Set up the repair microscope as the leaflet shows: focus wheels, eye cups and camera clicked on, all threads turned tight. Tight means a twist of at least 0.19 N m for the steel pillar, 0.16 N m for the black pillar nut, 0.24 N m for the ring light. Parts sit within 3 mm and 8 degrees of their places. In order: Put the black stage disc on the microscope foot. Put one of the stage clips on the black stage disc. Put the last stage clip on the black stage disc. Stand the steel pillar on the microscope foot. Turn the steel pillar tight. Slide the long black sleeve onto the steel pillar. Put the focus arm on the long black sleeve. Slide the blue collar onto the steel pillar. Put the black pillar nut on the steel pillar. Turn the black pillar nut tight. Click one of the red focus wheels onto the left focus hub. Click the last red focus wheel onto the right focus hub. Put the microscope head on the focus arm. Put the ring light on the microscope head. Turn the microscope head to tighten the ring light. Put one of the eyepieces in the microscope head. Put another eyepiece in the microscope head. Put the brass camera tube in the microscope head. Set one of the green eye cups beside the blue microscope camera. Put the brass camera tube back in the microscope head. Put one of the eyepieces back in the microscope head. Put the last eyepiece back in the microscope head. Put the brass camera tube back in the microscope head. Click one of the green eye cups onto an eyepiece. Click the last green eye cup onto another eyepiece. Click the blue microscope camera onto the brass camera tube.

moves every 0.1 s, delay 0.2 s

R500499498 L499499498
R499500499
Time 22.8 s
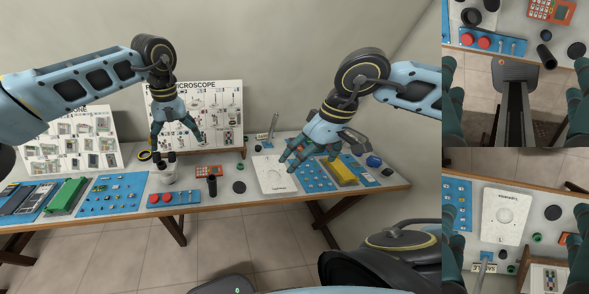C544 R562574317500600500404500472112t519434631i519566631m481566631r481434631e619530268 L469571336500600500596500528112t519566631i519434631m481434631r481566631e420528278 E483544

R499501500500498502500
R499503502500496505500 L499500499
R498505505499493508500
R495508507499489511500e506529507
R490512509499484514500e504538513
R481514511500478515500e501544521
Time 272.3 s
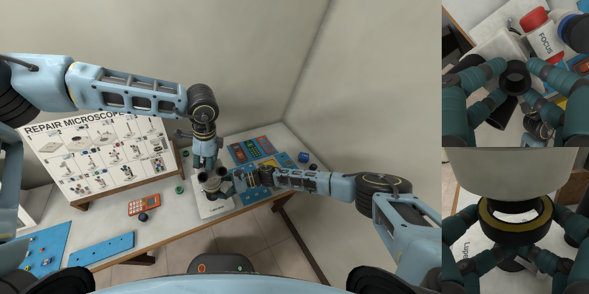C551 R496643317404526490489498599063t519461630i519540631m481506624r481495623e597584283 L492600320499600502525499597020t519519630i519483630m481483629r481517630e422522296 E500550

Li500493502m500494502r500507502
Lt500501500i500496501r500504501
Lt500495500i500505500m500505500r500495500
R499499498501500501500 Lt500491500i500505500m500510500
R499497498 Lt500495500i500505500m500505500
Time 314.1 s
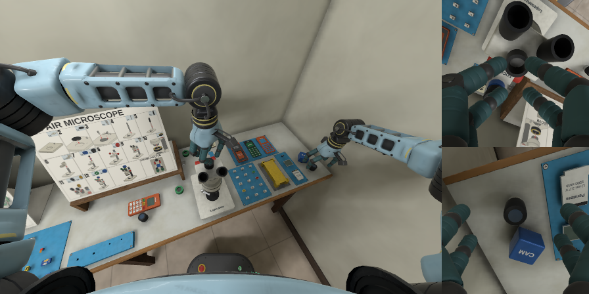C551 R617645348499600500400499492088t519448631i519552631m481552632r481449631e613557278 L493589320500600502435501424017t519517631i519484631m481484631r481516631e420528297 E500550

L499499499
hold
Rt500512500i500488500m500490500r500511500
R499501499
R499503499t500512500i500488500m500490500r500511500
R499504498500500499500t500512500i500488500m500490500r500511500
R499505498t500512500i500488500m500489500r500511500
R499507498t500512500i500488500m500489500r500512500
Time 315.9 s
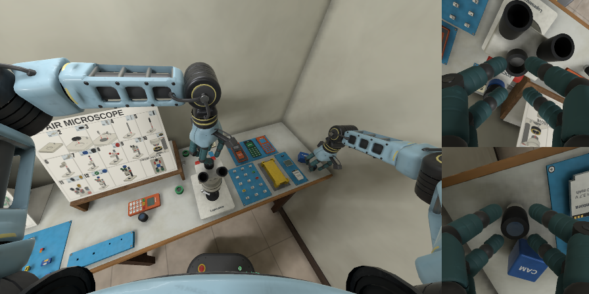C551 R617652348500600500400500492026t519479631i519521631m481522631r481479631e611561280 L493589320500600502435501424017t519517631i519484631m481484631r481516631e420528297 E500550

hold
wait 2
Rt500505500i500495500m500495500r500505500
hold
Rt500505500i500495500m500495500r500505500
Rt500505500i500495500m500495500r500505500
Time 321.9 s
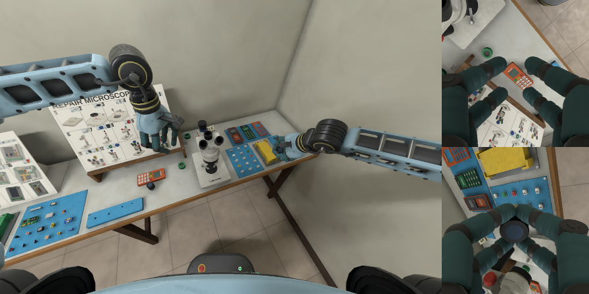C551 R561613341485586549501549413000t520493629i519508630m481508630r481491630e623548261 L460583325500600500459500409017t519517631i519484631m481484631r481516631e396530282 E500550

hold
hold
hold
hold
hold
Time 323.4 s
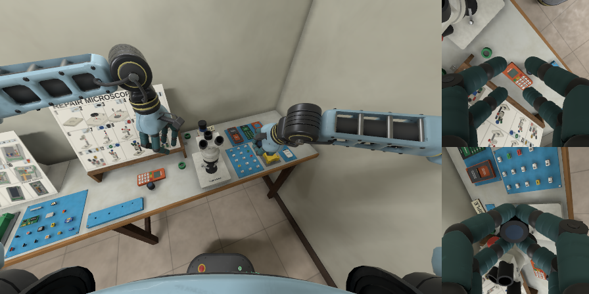C550 R534596337485586549500550413000t520493629i519508630m481508630r481491630e614541277 L460583324500600500459500409017t519517631i519484631m481484631r481516631e396530282 E500550

R432474494
R446490501
R465504505
R484508506
hold
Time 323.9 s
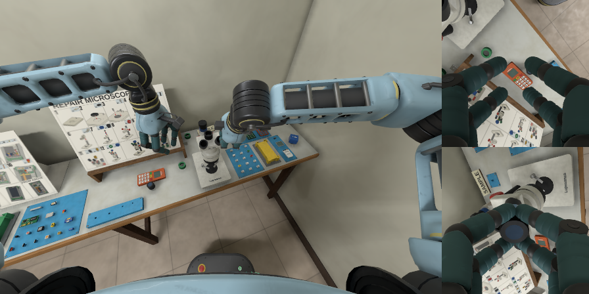C550 R506586335486586549501549413000t520493629i519507630m481508630r481491630e591531294 L460583324500600500459500409017t519517631i519484631m481484631r481516631e396530282 E500550

R501501501
R501500499501500501500
hold
hold
R501500500
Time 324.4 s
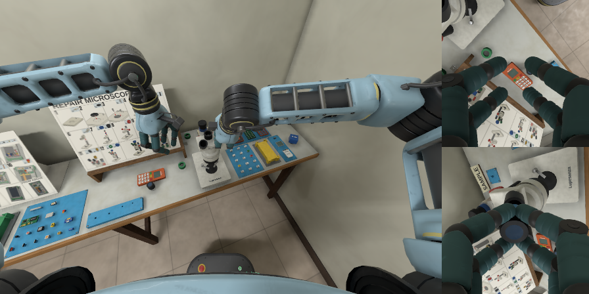C550 R503588336485586549500550413000t520493629i519507630m481508630r481491630e586532296 L460583324500600500459500409017t519517631i519484631m481484631r481516631e396530282 E500550

R502502501500499501500
R502504502
R501506503
R500507503501500501500
R499507503
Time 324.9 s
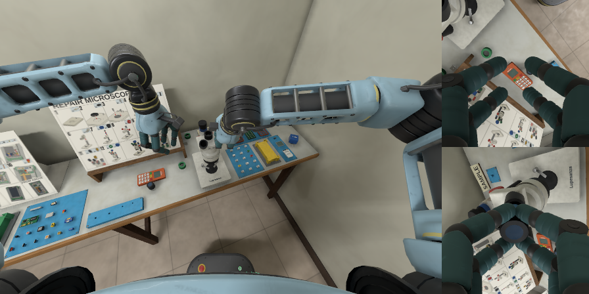C551 R504589337484585549501550413000t520493629i519507630m481508630r481491630e587533296 L460583324500600500459500409017t519517631i519484631m481484631r481516631e396530282 E500550

R499505502
R500503501
R500501500
hold
hold
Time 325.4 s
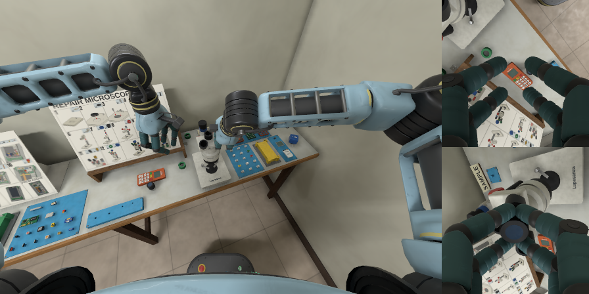C551 R503591339483585550500551414000t520493629i519507630m481508630r481491630e587535297 L460583324500600500459500409017t519517631i519484631m481484631r481516631e396530282 E500550

R500501500
R500503501
R499506502
R499507503
R499506503
R500504502
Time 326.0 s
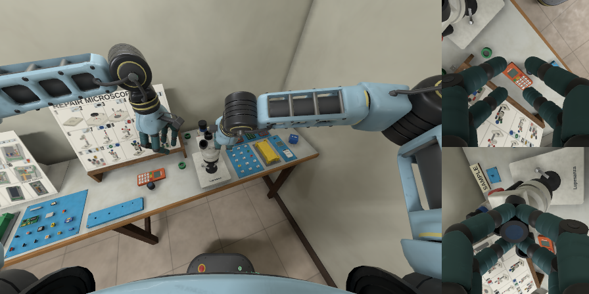C550 R503592339483585550500551414000t520493629i519507630m481508630r481491630e587535297 L460583324500600500459500409017t519517631i519484631m481484631r481516631e396530282 E500550

R500502500
hold
hold
hold
Rt499504498i500492496m500492496r500509496 L495508499500499500500t500505500i500494500m500494500r500506500
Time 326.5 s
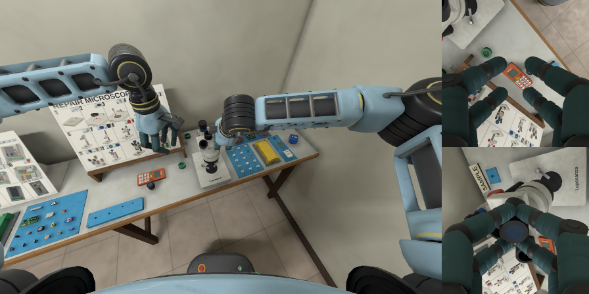C550 R503594341483585550500551414000t520493629i519507630m481507630r481491630e586537298 L460583324500600500459500409017t519517631i519484631m481484631r481516631e396530283 E500550

R501499499t499497500i500501499m500500499r500501499 L488517499500497500500
R502494496t499489502i500510501m500510501r500491501 L477532499500494500500t500504500
R502487492t499487502i500513501m500513501r500488501 L468543500500491500500
R503482489t499488501i500513501m500513501r500488501 L461552499500487500500
R504481488t500494501i500507501r500493501 L459555498500485500500
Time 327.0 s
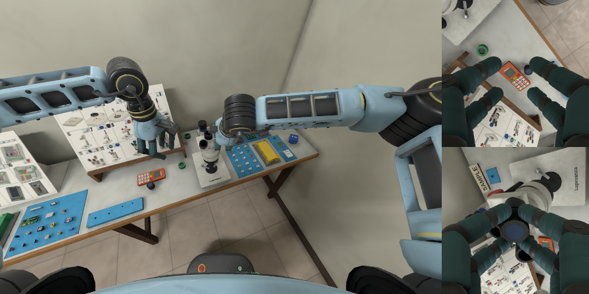C551 R503593340483585550500551414011t519486630i519513630m481512630r481487630e586536297 L455590325500600500463500407027t519522631i519478631m481478631r481522631e393533281 E500550

R503487491t500499500m500503500r500498500 L458557498501483501500e483521481
Ri500500501 L458558499501483501500e486518482
Ri500499500m500499500e500496499 L460559499501482501500
R501500499 L461559499500483501500
L465559499500485501500
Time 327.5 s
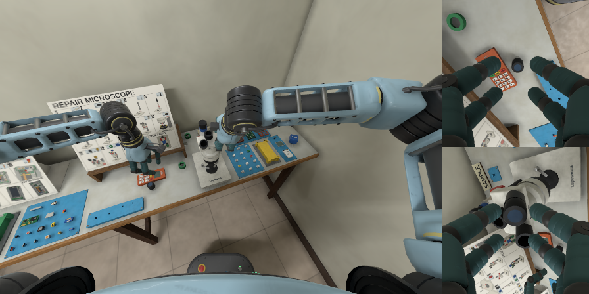C550 R504588337483585550500551414027t519479631i519522632m481522631r481479631e588533296 L436616325500600500487500401028t519522631i519478631m481478631r481522631e384543272 E500550

L471557499501488500500
L481548499501491500500
L490536499
L497520499501497501500
hold
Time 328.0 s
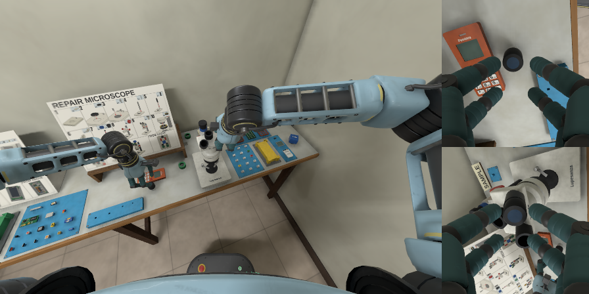C550 R504588337483585550500551414026t519479631i519521631m481521631r481479631e588532296 L423640325501600499506499400028t519522631i519478631m481478631r481522631e383551269 E500550

L501501499
hold
hold
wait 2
R502499499 L502498500
hold
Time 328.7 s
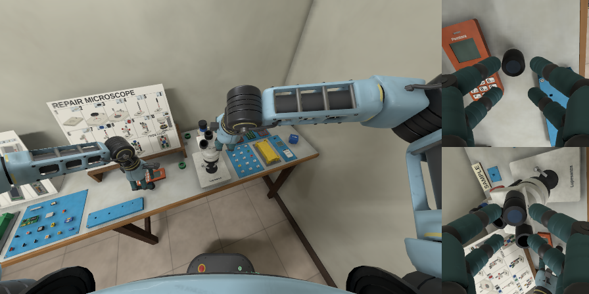C550 R504588337483585550500551414026t519479631i519521631m481521631r481479631e588532296 L423644325500600500508500400028t519522631i519478631m481478631r481522631e383552270 E500550

hold
L502499499
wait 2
L501502499
L501505499
L501511500
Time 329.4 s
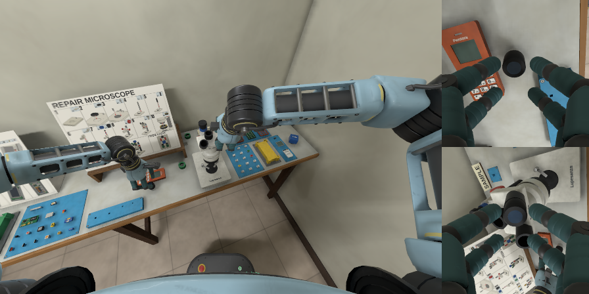C550 R504588337483585550500551414026t519479631i519521631m481521631r481479631e588532295 L423644325500600500508500400028t519522631i519478631m481478631r481522631e383552271 E500550

L501516500500501499500
L500518500
L501517500
L500513499
L501508499
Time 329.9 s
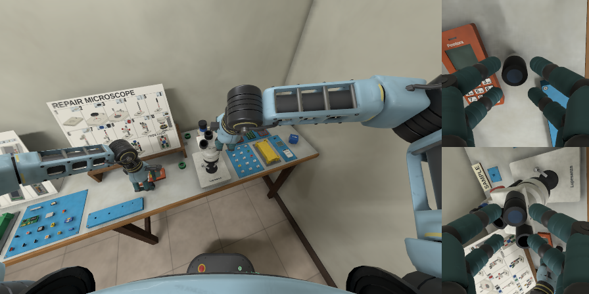C550 R504588337483585550500551414026t519479631i519521631m481521631r481479631e588532295 L423649326501600500507500400028t519522631i519478631m481478631r481522631e384554273 E500550

hold
L501501499
hold
hold
hold
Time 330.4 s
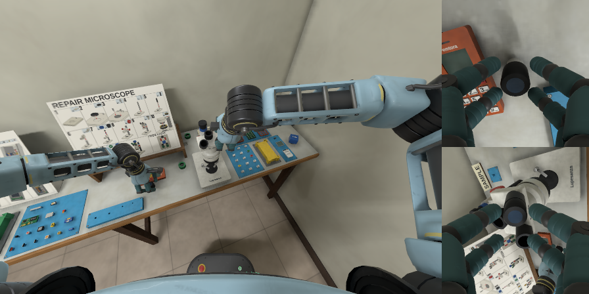C550 R504588337483585550500551414026t519479631i519521631m481521631r481479631e588532295 L423653326501600500507500400028t519522631i519478631m481478631r481522631e385555274 E500550

Lt500495500i500504500m500505500r500495500
hold
Lt500495500i500504500r500495500
Lt500495500i500504500m500505500r500495500
Lt500495500i500504500m500505500r500495500
Lt500495500i500504500r500495500
Lt500495500i500504500m500505500r500495500
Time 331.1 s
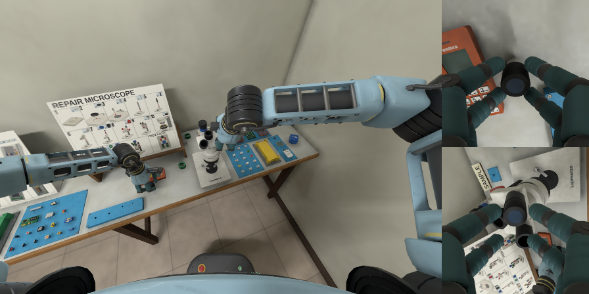C550 R504588337483585550500551414026t519479631i519521631m481521631r481479631e588532295 L423653326501600500507500400017t519516631i519482631m481483631r481517631e385555274 E500550

Lt500495500i500504500m500505500r500495500
Lt500499500i500504500m500499500r500495500
Lt500499500i500501500m500501500r500499500
Lt500495498i500506498m500507497r500494497
Lt500491497i500511496m500513496r500489495
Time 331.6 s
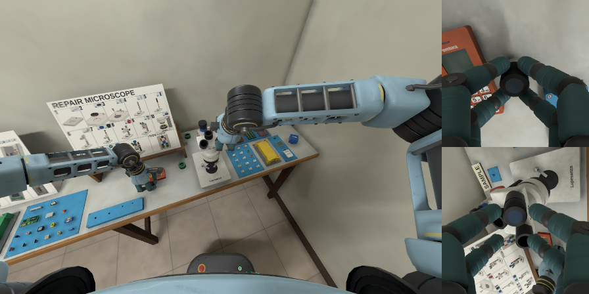C550 R504588337483585550500551414026t519479631i519521631m481521631r481479631e588532295 L423653326501600500507500400007t519510632i519487631m481488631r481510632e385555274 E500550

Lt500490496i500513494m500514494r500487494
Lm500513494
R506499497499500500500 Li500512495r500488495
R514498495497500499500 Lm500512495
R527496491492500498500 L501493499
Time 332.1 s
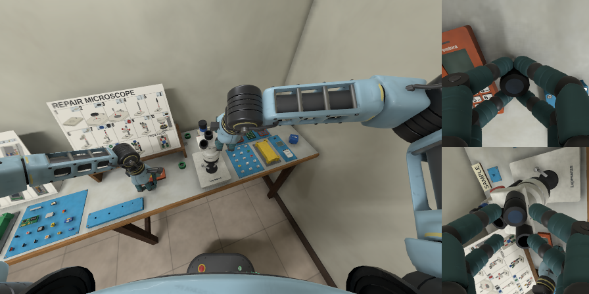C551 R504588337483585550500551414026t519479631i519521631m481521631r481479631e588532295 L423653326501600500507500400000t520506630i519490630m481491630r481508630e385555274 E500550

R542494488486500495500 L501483498
R554493485480500493500 L504468499501500501500
R561493482475500491500 L509454499502500501500e493484491
R563492481473500491500e517501487 L520444500505500502500e495481492
R561492481474500491500e522501483 L534441499507500503500
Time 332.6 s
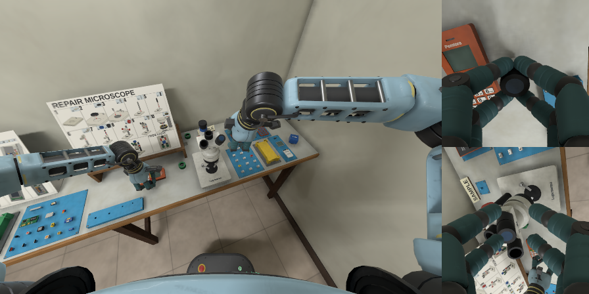C551 R517586333487592537502538407026t519479631i519521631m481521631r481479631e598533290 L423648325501600500507500400000t520506630i519490630m481492630r481507630e384554272 E500550

R553493484479500493500 L546442500510501504500
R542495487485499495500 L554445500512501504500
R528496491491500496500 L558447500513501504500
L559449499514501504500e524476530
L559450499514501504500e531473534
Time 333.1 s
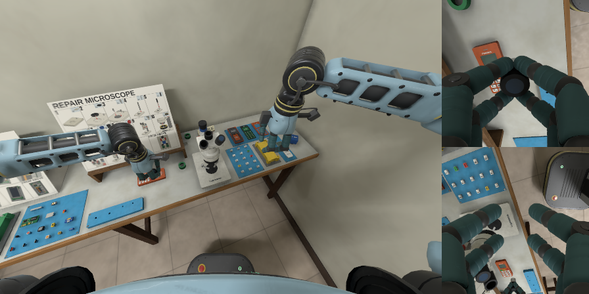C550 R541584325498600504505504400026t519479631i519521631m481521631r481479631e608534283 L438624326496599513506513401000t520506630i519490630m481492630r481507630e384547272 E500550

R501500499 L559451500514502505500e538470536
L560451500514502505500e543470535
L560452500514501504500e550470532
L560454501513501504500
L560458504511501503500
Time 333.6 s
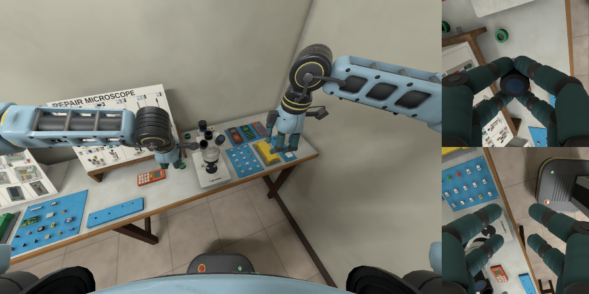C550 R545583324500600500505500400026t519479631i519521631m481521631r481479631e609534281 L464601327490594534503534406000t520506630i519490630m481492630r481507630e398535286 E500550

L550471508508501503500
L534491512506501501500
L516503512
L505506508
hold
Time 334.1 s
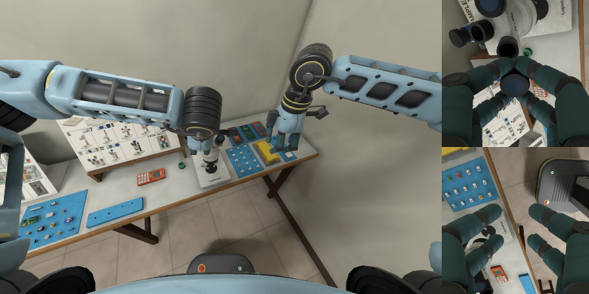C550 R545583324500600500505500400026t519479631i519521631m481521631r481479631e608534282 L487586330485587548500548412000t520506630i519490630m481492630r481507630e420525296 E500550

hold
hold
hold
hold
hold
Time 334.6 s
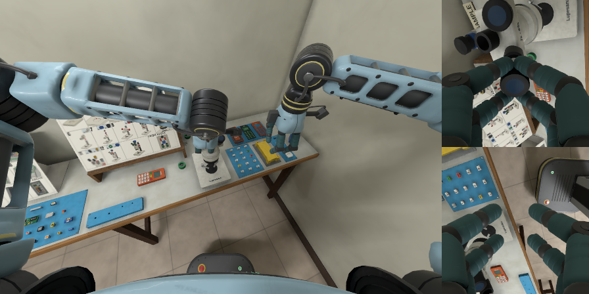C550 R545583324500600500505500400026t519479631i519521631m481521631r481479631e608534281 L489587332486586549500550413000t520506630i519490630m481492630r481507630e422526297 E500550

R498499499 L497500498
hold
hold
hold
hold
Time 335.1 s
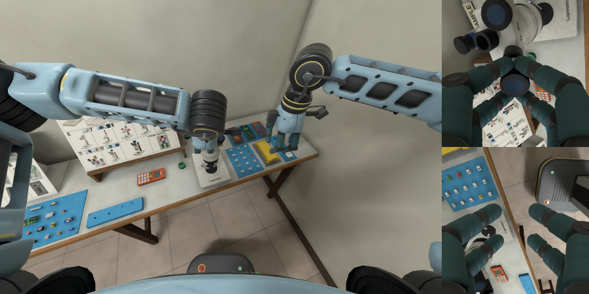C551 R545583324500600500505500400026t519479631i519521631m481521631r481479631e608534281 L489588332486586549499550413000t520506630i519490630m481492630r481507631e421526297 E500550

L500500500500500501500
L500501501500499501500
L499504503500499501500
L499505504500499501500
L498507505
L498507504
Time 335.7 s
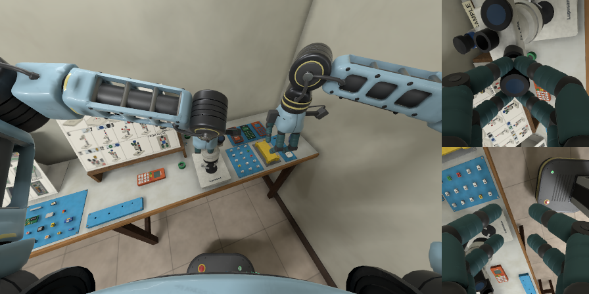C550 R545583324500600500505500400026t519479631i519521631m481521631r481479631e608534282 L488588332485586549500549413000t520506630i519490630m481492630r481507631e422526297 E500550

L498506502
L498503501
L499501500
hold
hold
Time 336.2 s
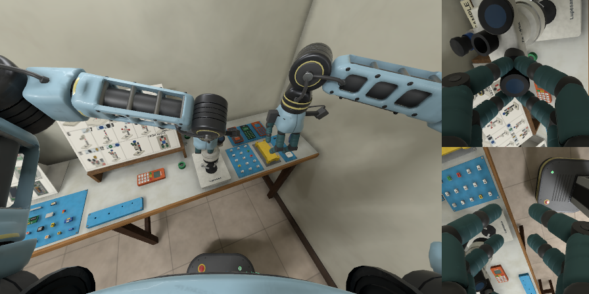C551 R545583324500600500505500400026t519479631i519521631m481521631r481479631e608534281 L488591334484586549500549413000t520506630i519490630m481492630r481507631e423527298 E500550

L499501500
L498503501
L498506502
L498507503
L498506503
L498504502
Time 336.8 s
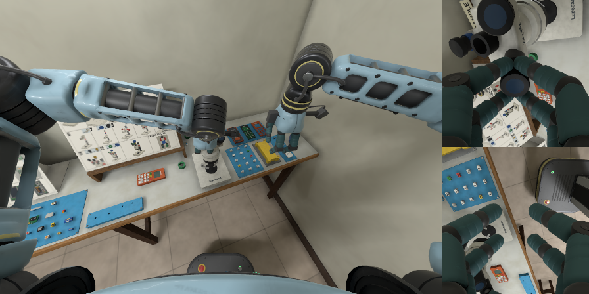C551 R545583324500600500505500400026t519479631i519521631m481521631r481479631e608534282 L488592335484586549500549413000t520506630i519490630m481492630r481507631e423528298 E500550

hold
hold
hold
hold
Lt499495497i500509496m500509496r500491495
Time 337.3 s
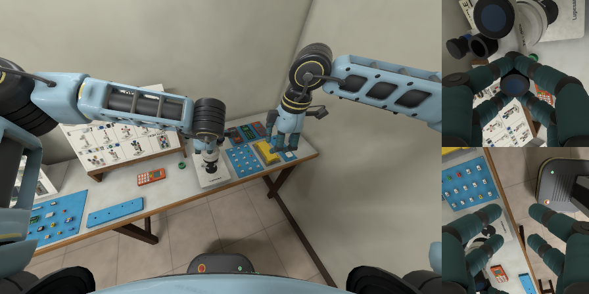C550 R545583324500600500505500400026t519479631i519521631m481521631r481479631e608534282 L487594336484586549500549413000t520506630i519490630m481492630r481507630e422529299 E500550

R499500499 Lt499503499i500501498m500500498r500500498
Lt499513500i500491500m500490500r500511500
Lt499515501i500488501m500486501r500514501
Lt499514501i500487501m500486501r500514501
Lt500506501i500493501m500492501r500508501
Lm500497500r500503500
Lt500499500
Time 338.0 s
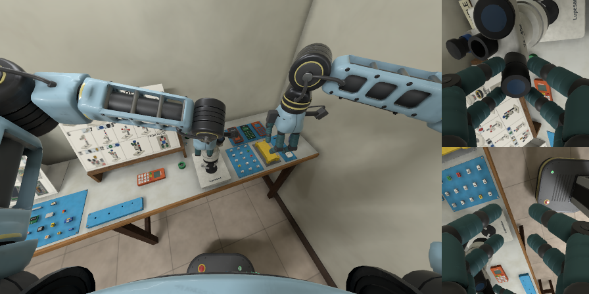C551 R544583324500600500505500400026t519479631i519521631m481521631r481479631e608534282 L487594336484586549500549413025t519521631i519480631m481480631r481520631e422529299 E500550

L500496497r500499500
L502489493m500501500
L503477490i500501500
L503465488
L502461490
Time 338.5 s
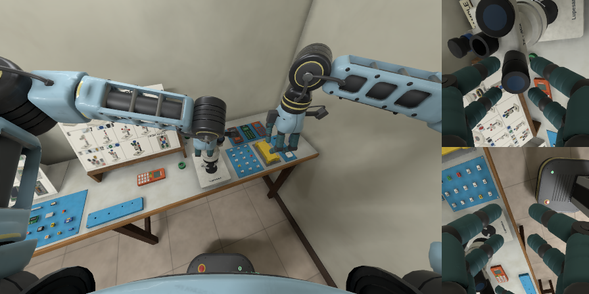C551 R544583324500600500505500400026t519479631i519521631m481521631r481479631e608534281 L488592335484586549500549413029t519522631i519477631m481478631r481522631e423528298 E500550

L501464493
L500475497
L500487499
hold
hold
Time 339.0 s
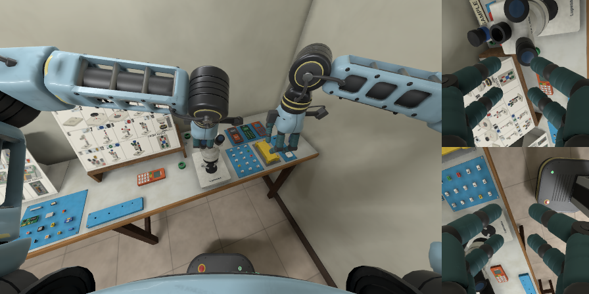C550 R544583324500600500505500400026t519479631i519521631m481521631r481479631e608534282 L489578332484586549500549413028t519522631i519478631m481478631r481522631e422523296 E500550

hold
hold
B502500502
B508502506
B517504513
B526505520
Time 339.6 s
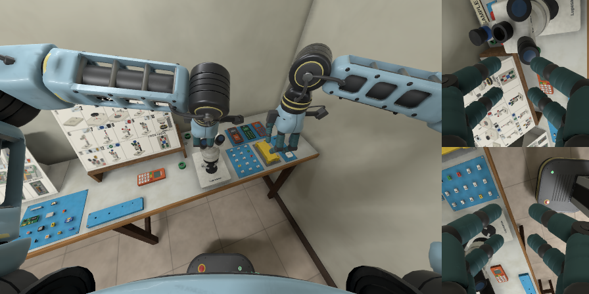C550 R544583324500600500505500400026t519479631i519521631m481521631r481479631e608534282 L489577333484586549500550413028t519522631i519478631m481478631r481522631e422522296 E500550

B534507527
B541509532
L498500500 B546510536
B549511538
B551511540
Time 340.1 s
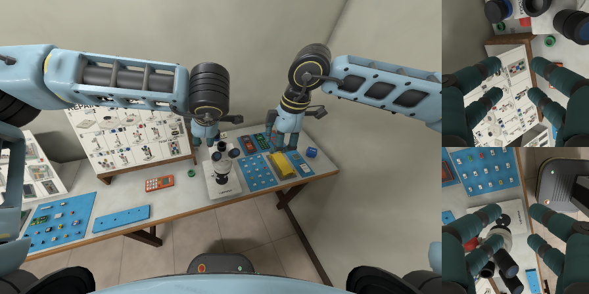C550 R544583324500600500505500400026t519479631i519521631m481521631r481479631e609534278 L489578333484586549500549413028t519522631i519478631m481478631r481522631e423522295 E500550

B552512541
B551512540
B548511537
B543509534
B537508529
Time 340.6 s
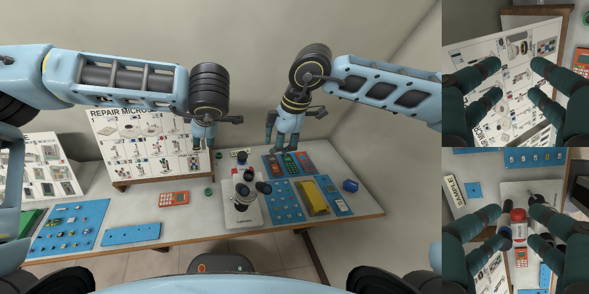C551 R544583324500600500505500400026t519479631i519521631m481521631r481479631e609534277 L489578332484586549500549413028t519522631i519478631m481478631r481522631e423522294 E500550

B530506524
B523505518
B514503511
hold
hold
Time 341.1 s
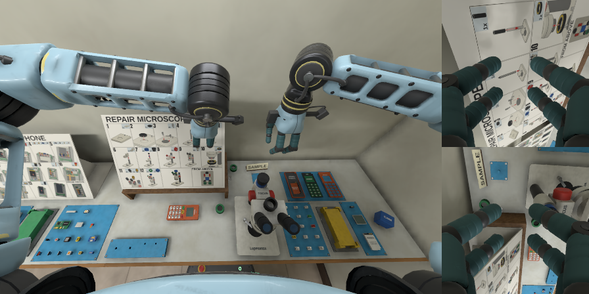C551 R545583323500600500505500400026t519479631i519521631m481521631r481479631e609534279 L489578332484586549500549413028t519522631i519478631m481478631r481522631e423522294 E500550

hold
hold
hold
hold
hold
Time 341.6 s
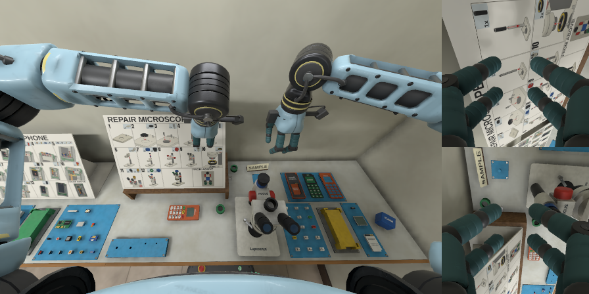C550 R544583324500600500505500400026t519479631i519521631m481521631r481479631e608534282 L489577333484586549500550413028t519522631i519478631m481478631r481522631e422522296 E500550

hold
hold
hold
hold
L498500498500499499500
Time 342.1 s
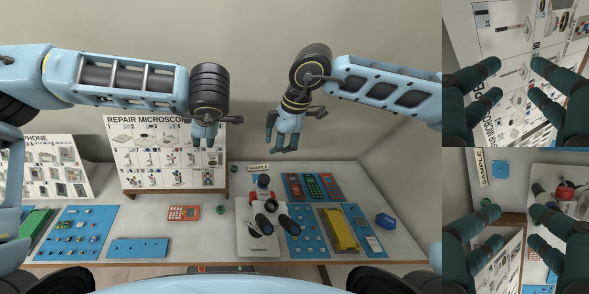C550 R544583324500600500505500400026t519479631i519521631m481521631r481479631e608534282 L489577332484586549500549413028t519522631i519478631m481478631r481522631e422522296 E500550

L489499493500495497500
L478497485501489493500
L463495478502479487500
L452494474502471482500
L447494475502464479500
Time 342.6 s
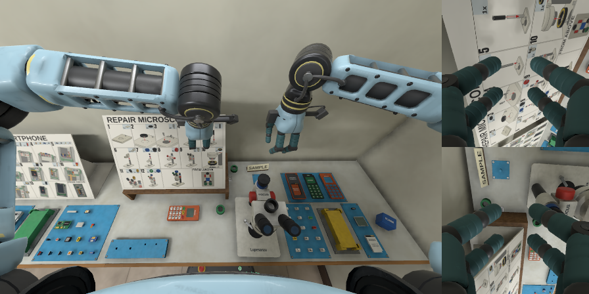C551 R544583324500600500505500400026t519479631i519521631m481521631r481479631e608534281 L484577329485586548509550414028t519522631i519478631m481478631r481522631e418522294 E500550

L447495478501461478500
L449495483501460478500
L452495487500460478500
L453496491500459479500
L455496494500458480500e469516462
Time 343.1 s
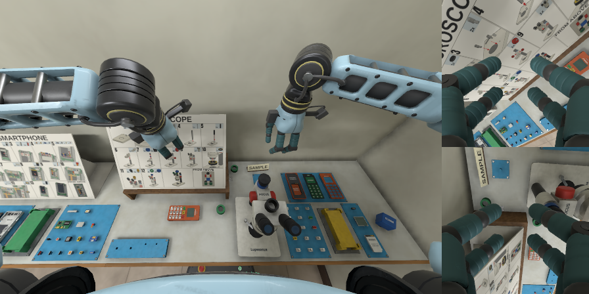C550 R545583324500600500505500400026t519479631i519521631m481521631r481479631e608534282 L462575321489590543567539436028t519522631i519478631m481478631r481522631e396527282 E500550

L456496498499458481500
L457496501499458481500
L458497503499459481500
L459497505499458482500
L461497506498458483500
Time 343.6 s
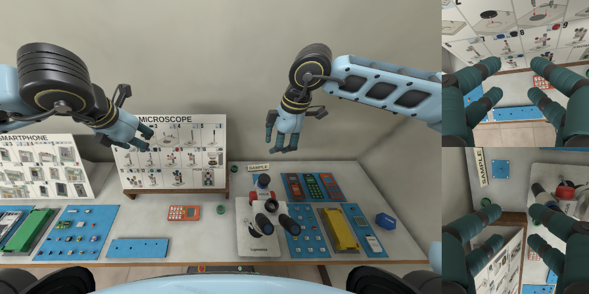C550 R545583324500600500505500400026t519479631i519521631m481521631r481479631e608534282 L442573320493593536599511491028t519522631i519478631m481478631r481522631e382535265 E500550

L462496507498458484500
L462496509498458484500
L462497510497458485500
L462497511497458486500
L462497512496458486500
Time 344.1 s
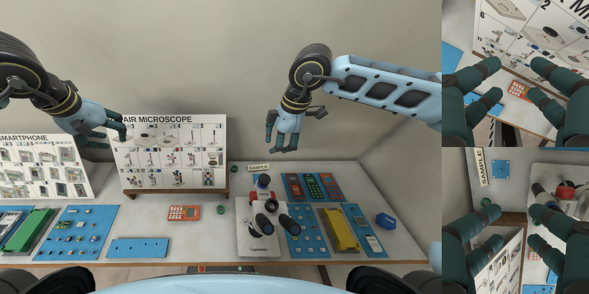C550 R545583324500600500505500400026t519479631i519521631m481521631r481479631e608534282 L425572324498595530583486553028t519522631i519478631m481478631r481522631e377542254 E500550

L463497513496457487500
L463497515496457487500
L463497516496457488500
L462497517495457489500e503494508
L461498519494457489500e504492512
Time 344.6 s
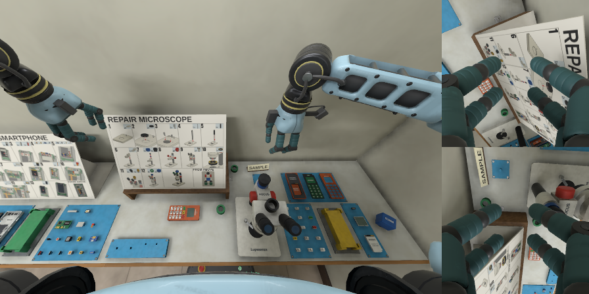C550 R545583324500600500505500400026t519479631i519521631m481521631r481479631e609534282 L408571330502597522529478593028t519522631i519478631m481478631r481522631e376544252 E500550

L461500521494456490500e505492514
L460505522494456491500
L460511523494456492500
L463523524494456492500
L468536523493457493500
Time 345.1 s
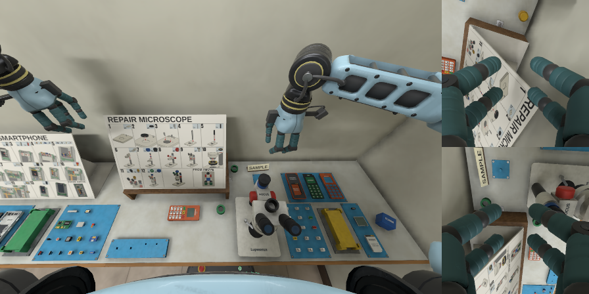C550 R545583324500600500505500400026t519479631i519521631m481521631r481479631e609534282 L390572339506599515461489591028t519522631i519478631m481478631r481522631e378541257 E500550

L479553519494462494500
L491567515495469496500
L501575510497480498500
L507578508e505515511
L509579506
